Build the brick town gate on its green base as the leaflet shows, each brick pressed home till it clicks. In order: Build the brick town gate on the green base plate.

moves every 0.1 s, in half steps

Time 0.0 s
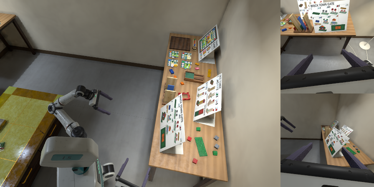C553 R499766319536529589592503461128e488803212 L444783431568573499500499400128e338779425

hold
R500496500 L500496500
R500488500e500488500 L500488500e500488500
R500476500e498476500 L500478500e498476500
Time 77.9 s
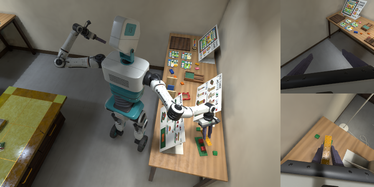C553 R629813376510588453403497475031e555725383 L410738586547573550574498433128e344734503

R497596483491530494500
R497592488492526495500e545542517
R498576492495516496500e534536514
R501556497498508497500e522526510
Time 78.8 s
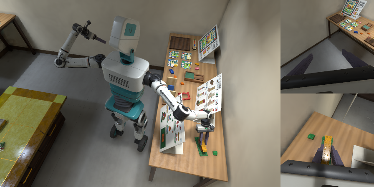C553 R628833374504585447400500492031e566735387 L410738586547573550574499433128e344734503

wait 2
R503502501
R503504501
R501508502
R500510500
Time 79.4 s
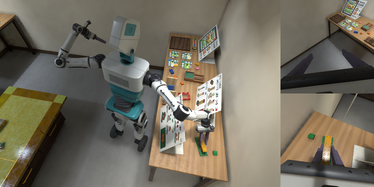C553 R628835374504585447400500492031e567735388 L410738586547573550574499433128e344734503

R500514500
R500518500
R500526500501500502500
R500532500
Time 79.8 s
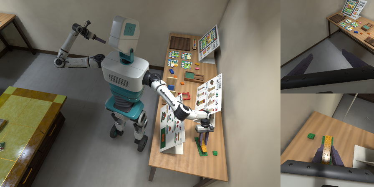C553 R628836374504584446400500492032e569736389 L410739586547573549574498433128e344734503

hold
R500522500
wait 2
R500512500
R500502500503500501515
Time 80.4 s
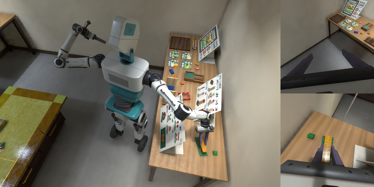C553 R628836374504584446400500492031e569736389 L410739586547573550574498433128e344734503

R500500500503500501500
hold
hold
hold
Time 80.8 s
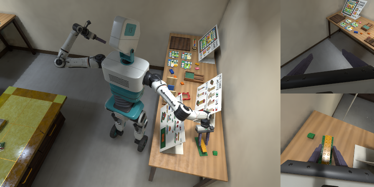C553 R628836374504584447400500492046e569735389 L410738586547573550574499433128e344734503

hold
R499472503502498503504
R498442508503492505500e479480489
R496422524505484509500e470472485
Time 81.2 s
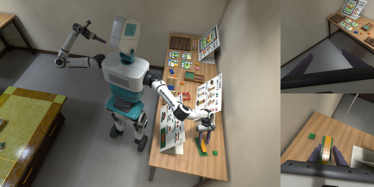C553 R628830375504585448401498490050e566733387 L411738586547573550574499433128e344734503

R492414545507476515500e475466490
R489422567508470516500e482468494
R485438584509468515500e489478497
R484454594511468514500e498486501
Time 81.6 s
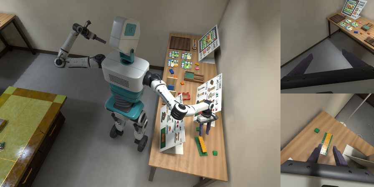C553 R626813388505589454406489469050e561726385 L410738586547573550574499433128e344734503

R485468595511466514500e504492502
R485478595512466512500e507498503
R487484594512466509500e510502505
R488486592513466506500e510502505
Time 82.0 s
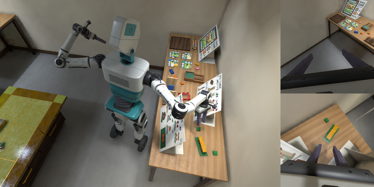C553 R623807409508593464418486444050e562726386 L410738586547573550574499433128e344734503

R487490587512464504500e505504501
R488492584511464503500e508508502
R491494585513464502500
R490494583512464500500
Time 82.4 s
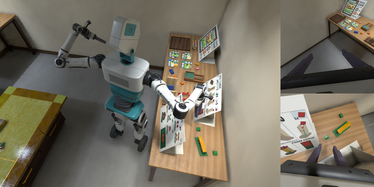C553 R620805428515596475437490423050e565727387 L410738586547573550574499433128e344734503

R489494582511464498500
R491496581510464497500
R491496581510464497500e521514511
R491496578507464496500
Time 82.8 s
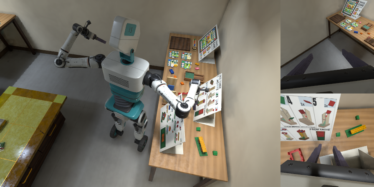C553 R618804446522597487461497408050e568728389 L410738586547573550574498433128e344733503

R490498576507464496500
R488498577507464496500
R489498579505464497500
R489498579505462497500e537512529
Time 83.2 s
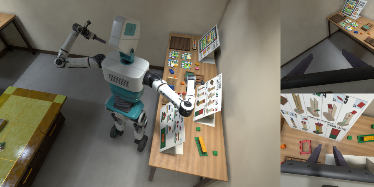C553 R616804463528596498487501401050e575729393 L410738586547573550574499433128e344733503

R488498577505462497500
R487498578503462498500
R487500578502462499500
R488502580502464499500
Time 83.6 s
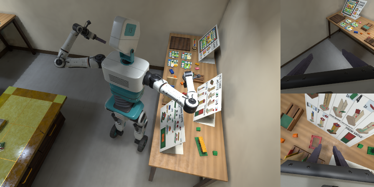C553 R613803481528596508517503401050e584731401 L410738586547573550574499433128e344734503

R487500578502464499500
R485500579501462502500
R484502578502462503500
R484502578502462503500
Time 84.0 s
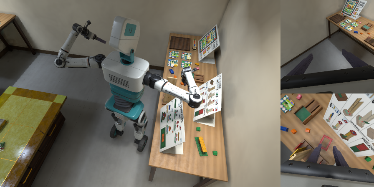C553 R610804498524596516544504410050e594733412 L410738586547573550574499433128e344734503

R484502578502462503500
R485504579502464503500
R484504578502464503500
R482504579505462504500
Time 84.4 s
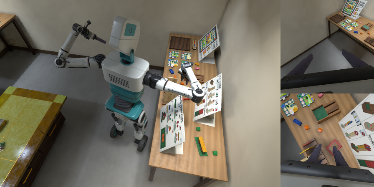C553 R606804515516596523567506426050e601736425 L410738586547573550574499433128e344734503

R483504580507462503500
R483504580507464503500
R483506580507464503500
R483508580508464502500e514504562
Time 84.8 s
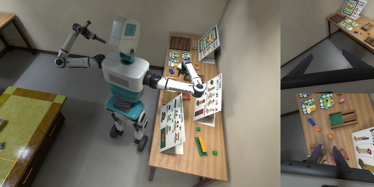C553 R602805533505595529585511449050e605739438 L410738586547573550574499433128e344734503

R483508583509464504500
R482508586510464501500
R480512587512464500500
R481516589513464499500
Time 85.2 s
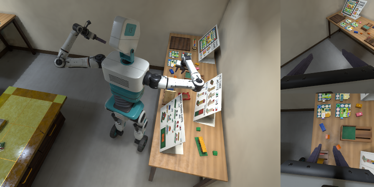C553 R598808552495593536596515475050e607741453 L410738586547573550574499433128e344734503

R482520590514466496500
R482526593515466493500
R483532595516466492500
R484544594517468490500
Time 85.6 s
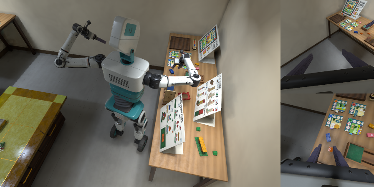C553 R594813572487589543599513503050e605746469 L410738586547573550574499433128e344734503

R484556589516470488500
R486572574514472489500
R490580557514476489500
R496574533510484489500
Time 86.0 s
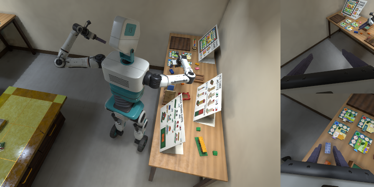C553 R591828589484586549597504525050e600755482 L410738586547573550574499433128e344734503

R499558514506492494500
R501534506503496498500
hold
hold
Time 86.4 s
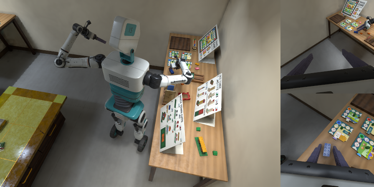C553 R591836591484585551595500530050e597759485 L410738586547573550574499433128e344734503

hold
R501516502
R502532503
R501538502
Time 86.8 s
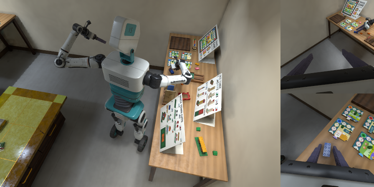C553 R591841592484585551596500530050e596761486 L410738586547573550574499433128e344734503

R503534501
R500528500
R500518500
R500510500
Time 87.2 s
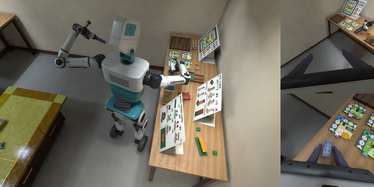C553 R591846592484585551596500530050e594764487 L410738586547573550574499433128e344734503

hold
R500500500
R500500500499500498460
R500500500499500498460
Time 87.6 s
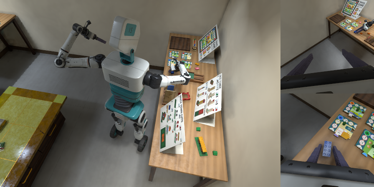C553 R591846592485585550596500530050e594764487 L410738586547573550574499433128e344734503

R500500500500500500460
hold
R500500500500500500460
R500500500500500500490
R500500500500500500490
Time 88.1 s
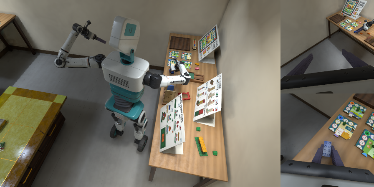C553 R591846592485585550596500530031e594764487 L410738586547573550574499433128e344734503

R500500500500500500490
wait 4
R501472497499504503500e511478495
R501444495498508504500
R504420484492514507500
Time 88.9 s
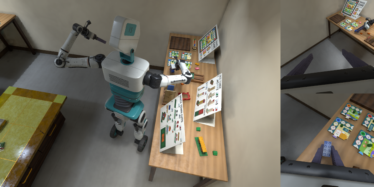C553 R591838591485585550597502525031e597760486 L410738586547573550574499433128e344734503

R505412469487520510500
R508406455486526511500
R510412443486530511500
R514424431486532511500
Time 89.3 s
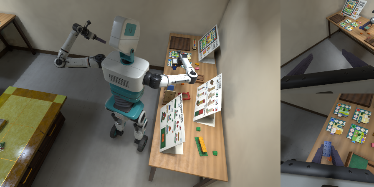C553 R593819580488589544599511504031e603749477 L410738586547573550574498433128e344734503

R515436421487532510500
R516448415486532508500
R517458412485534507500
R517466412486534504500
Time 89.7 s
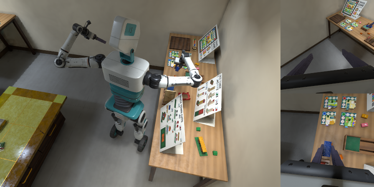C553 R597808562494592538596515477031e606742463 L410738586547573550574498433128e344734503

R517474412488534503500
R518480414489536502500
R517484417490536499500
R517484417492534498500
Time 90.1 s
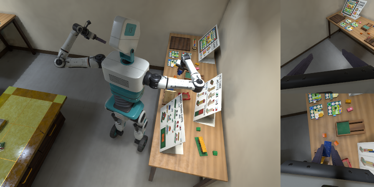C553 R601803543504595532587513452031e606739448 L410738586547573550574498433128e344734503

R518486419492536498500
R517490420495536499500
R517492420495536499500
R517492420495536496500
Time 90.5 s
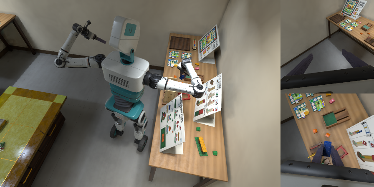C553 R604801525514596526570509429031e604737434 L410738586547573550574498433128e344734503

R516492422495536496500
R516494422496536498500
R516496422499536498500
R516496422499536498500
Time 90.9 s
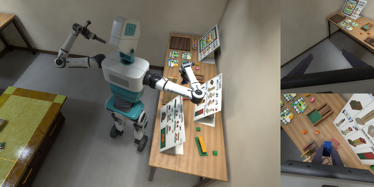C553 R608800508522595520548507413031e599735421 L411738586547573550574498433128e344734503

R515496421497536499500e470498443
R515498421497536499500e468502447
R513498422499536498500
R513498422498536501500
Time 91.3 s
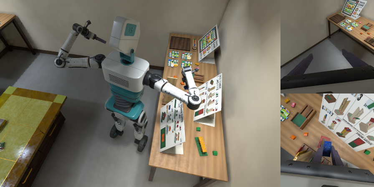C553 R611799491528595513522507403031e591734408 L411738586547573550574498433128e344734503

R513498422497536502500
R513500422497536502500
R513500422497536502500
R512500420497536502500e459500464
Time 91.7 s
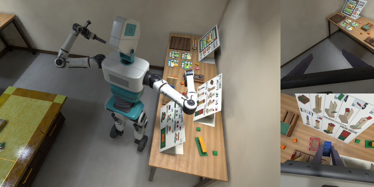C553 R614799473528596503495505400031e582732398 L410738586547573550574499433128e344734503

R511502421495536503500e463500471
R512502423493536504500e467496473
R512502423493536504500e469500477
R512504423493534504500
